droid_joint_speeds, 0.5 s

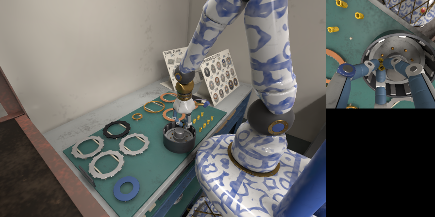R joints -35 15 -37 139 5 28 -98, 355 -25 95, 1 -11 -99, -5 99 -11, 7, tips 0 -11 146, 11 7 146, -10 6 147. Torso joints 509. Base. Camera 40 482 562, 55 -63 -54, -76 -65 -1

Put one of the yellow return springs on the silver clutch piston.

[0.09, 0.10, 0.09, 0.02, 0.11, -0.11, -0.09, 1.00, 0.000, 0.000, 0.000, 0.000, 0.000, 0.000, 0.000, 0.000, 0.000, 0.000, 0.000, 0.000, 0.000]
